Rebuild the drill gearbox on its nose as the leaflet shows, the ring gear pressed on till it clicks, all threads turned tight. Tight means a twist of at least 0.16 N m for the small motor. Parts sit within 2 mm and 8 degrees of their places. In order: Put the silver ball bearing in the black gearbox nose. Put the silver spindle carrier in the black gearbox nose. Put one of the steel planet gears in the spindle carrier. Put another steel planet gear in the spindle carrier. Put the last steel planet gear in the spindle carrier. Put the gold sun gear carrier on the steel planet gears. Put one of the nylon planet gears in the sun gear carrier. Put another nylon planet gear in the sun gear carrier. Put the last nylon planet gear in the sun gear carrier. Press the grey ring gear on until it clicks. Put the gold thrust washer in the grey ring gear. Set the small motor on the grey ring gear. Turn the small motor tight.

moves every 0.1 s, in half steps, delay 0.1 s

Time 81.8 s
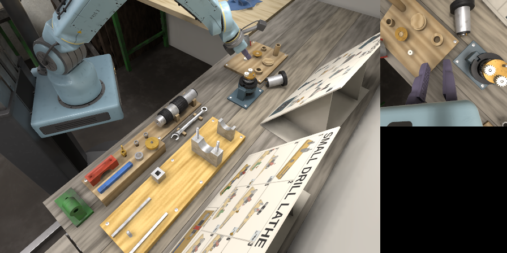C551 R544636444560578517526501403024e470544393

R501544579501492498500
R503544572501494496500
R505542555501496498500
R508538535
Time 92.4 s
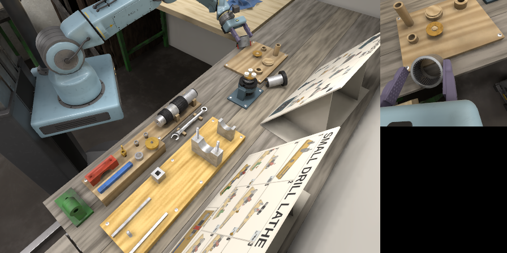C551 R546651489549549428421490439065e474585473

R500500500
hold
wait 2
R500500500500500500476
hold
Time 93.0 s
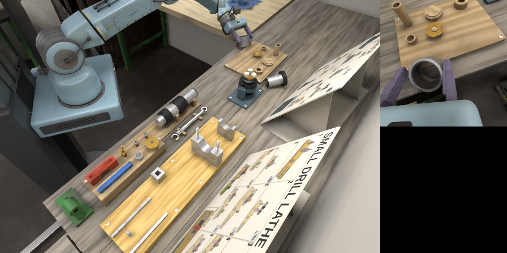C551 R546651489549549428421490439065e474585473

hold
hold
hold
hold
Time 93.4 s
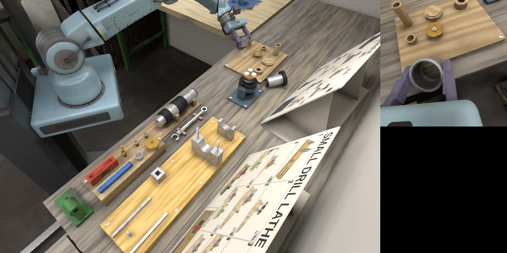C551 R546651489549549428421490439051e474585473

hold
hold
R500494500
R499484498
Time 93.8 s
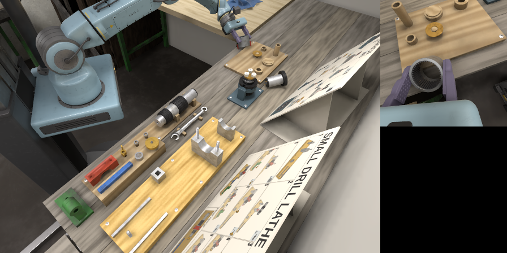C551 R546651489549549428421490439051e474585473

R500468485502498501500
R500458469503494503500
R500450446507490509500e508416438
R499452430508484514500e509406414
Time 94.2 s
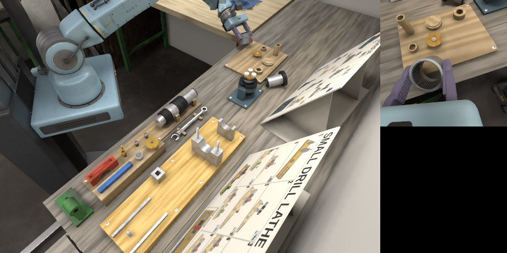C551 R546644484550551430423489437051e474578469

R502454418511480516500e503402398
R500458417513476517500e499408392
R499462415514474519500e494418388
R499466415513474517500e488430389
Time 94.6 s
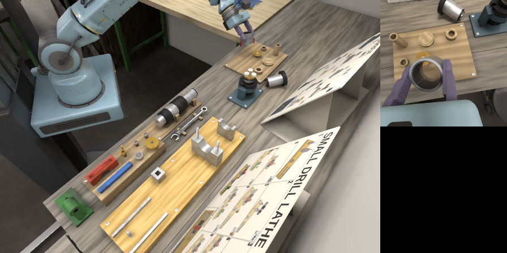C551 R546634465554565446439486422051e475553442

R500470419513472517500e484440390
R499472421513472515500e479448394
R499474421513472515500e475456395
R498476418513472515500e472462392
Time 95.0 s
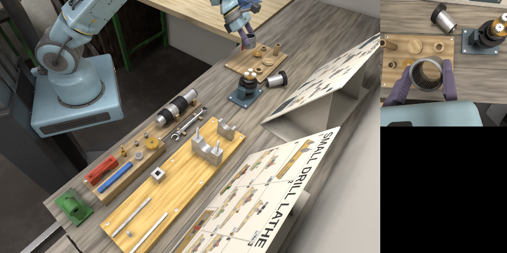C551 R546629450555574462456487411051e472544425

R499476415514472513500
R501478413513470511500
R499482407513470511500
R499486407511472509500e466496391
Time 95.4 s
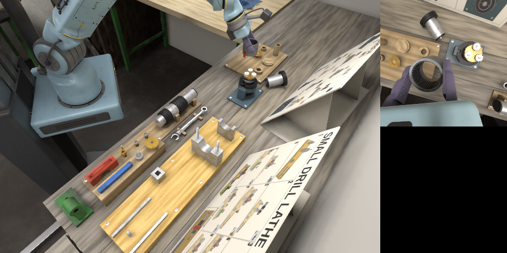C551 R546623429553583484481494402051e463536396

R498494411510476507500e472508400
R499504421508482506500e476514415
R500514446505490503500e488518443
R500522469502494501500e500516469
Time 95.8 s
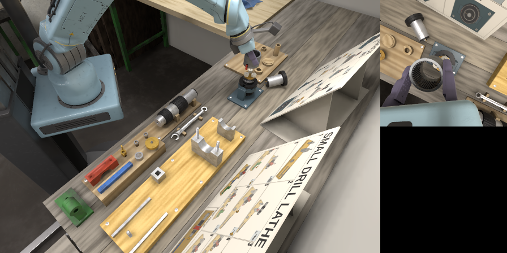C551 R545624413551586497494499400051e459539378

R500516485
hold
hold
hold
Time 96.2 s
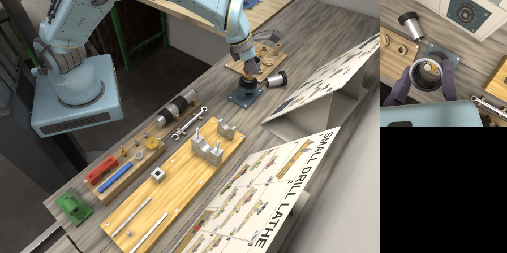C551 R545626411551586498496500400051e459540377

R500502500
R499504502
R499508502502500499500
R501510502
R500512500
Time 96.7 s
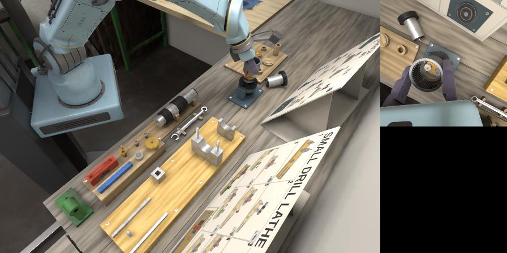C551 R545627411551586498496500400051e460540377

R501512502
R499510502
R498510501
R499510498
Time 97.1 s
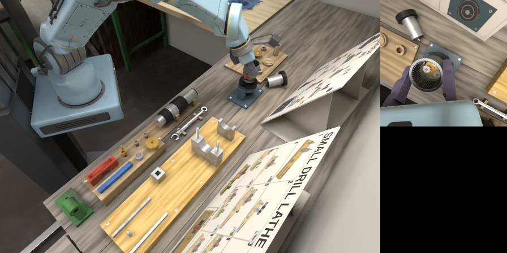C551 R546629411551586498496500400051e460541377

R500512500
R500512500
R500510500
R500510500
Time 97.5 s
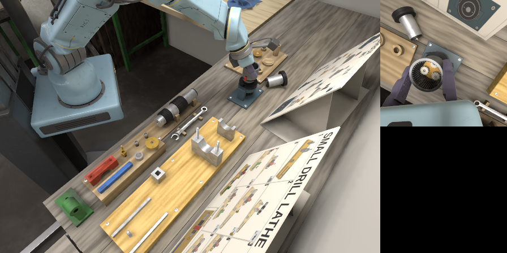C551 R545632411551586498496500400051e462542377

R500510500
R500510500
R500510500
R500512500
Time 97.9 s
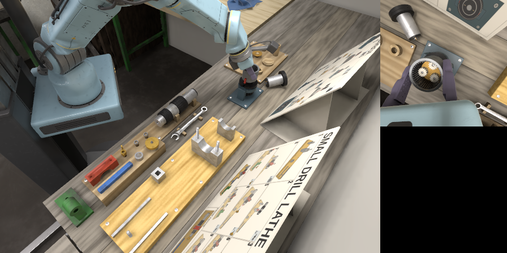C551 R546635411551586498496500400051e463543378

R500510500
R500510500
R498510501
R500510500
